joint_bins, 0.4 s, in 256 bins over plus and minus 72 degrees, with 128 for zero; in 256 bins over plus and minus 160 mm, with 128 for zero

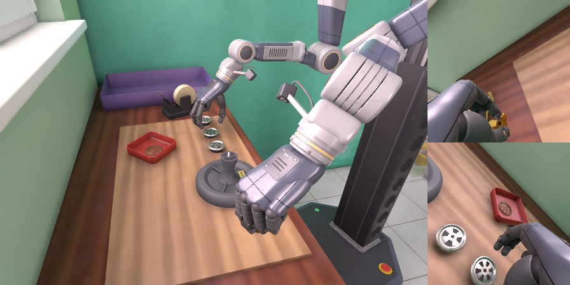R joints 13 2 -2 93 6 -58 -10, 480 -259 61, 0 0 -100, 100 -5 0, 55, tips 15 12 124, 24 82 125, 6 82 125, -10 40 66, -21 39 59. L joints -29 52 67 66 -24 -61 -39, 645 214 146, 0 0 -100, -100 8 0, 0, tips 15 -37 124, 16 -58 125, 7 -45 63, -10 -43 56, -22 -42 51. Torso joints 702. Base. Camera 841 435 477, -40 -74 -54, -88 48 -1

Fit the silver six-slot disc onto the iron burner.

128 128 128 124 128 133 128 158 128 127 128 128 129 128 128 131 128 128 128 128 128 128 128 128 128 128 128 128 128 128 0 128 128 128 128 128 128 128 128 128 128 128 128 128 128 128 128 128 128 128
